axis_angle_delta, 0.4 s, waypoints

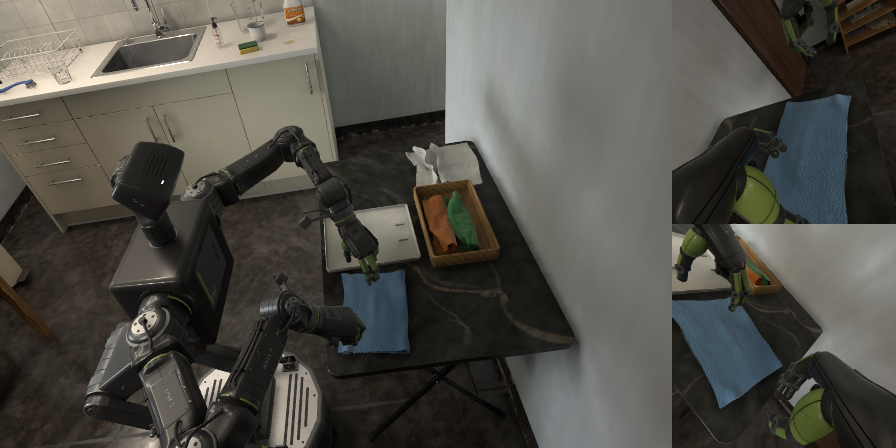R 409 -168 127, 1 0 -100, 93 36 1, 25, tips 15 27 125, 23 66 125, 6 66 125, -10 40 66, -21 39 59. L 452 74 92, -1 0 -100, -59 80 1, 85, tips 15 4 124, 24 -97 125, 6 -97 126, -10 -41 66, -21 -40 60. Base. Camera 529 -786 1029, -10 74 -66, 99 0 -15

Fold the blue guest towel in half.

right position: -0.2 -1.7 1.0; rotation: 0.00 0.03 1.00 3.8; gripper: 2.4; thumb: 0.0 0.1 0.0; index: 0.0 0.0 0.0; middle: 0.0 0.0 0.0; ring: 0.0 0.0 -0.1; little: 0.1 0.0 0.0
left position: 1.7 -4.2 -1.8; rotation: -0.01 0.00 -1.00 23.8; gripper: 8.5; thumb: 0.0 0.0 0.0; index: 0.0 0.0 0.1; middle: 0.0 0.0 0.0; little: -0.1 0.0 -0.1
base: 0.0 0.0 0.0
